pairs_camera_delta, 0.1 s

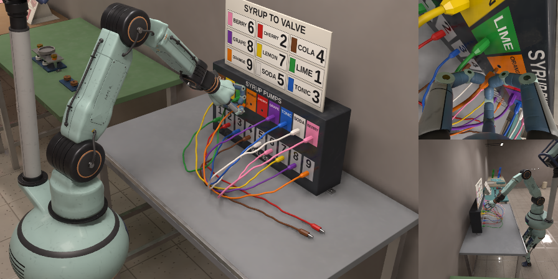R 111 -116 1898, 64 39 66, 75 -13 -65, 10, tips 0 -15 133, 8 5 128, -12 9 133. Base. Camera 1101, 0 -85 -52

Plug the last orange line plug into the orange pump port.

position x=+6 y=+1 z=+3 rotation rx=-0.6 ry=-0.4 rz=+0.7 grip=-10 thumb thumb_x=+0 thumb_y=+7 thumb_z=-5 index index_x=-4 index_y=-2 index_z=-2 middle middle_x=+10 middle_y=-7 middle_z=-8 | base forward=+0 left=+0 turn_left=+0.0
